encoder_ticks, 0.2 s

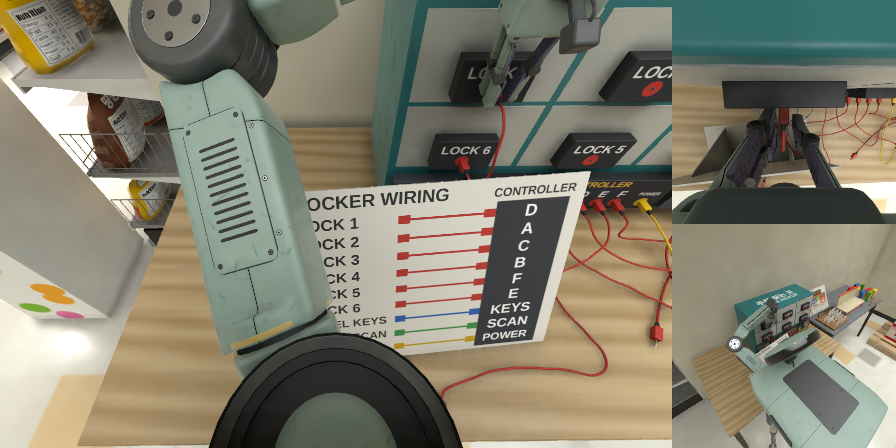R joints -26 117 64 99 -109 -104 -81, 641 -233 327, 23 -5 -97, 0 -100 5, 21. Torso joints 600. Base. Head 0 53. Camera 230 0 561, 60 0 -80, 0 -100 0
1750,3382,2781,3171,804,869,1128,21,600,0,0,2048,2047,2654

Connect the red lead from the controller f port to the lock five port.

1749,3382,2780,3172,804,869,1128,24,600,0,0,2048,2047,2654
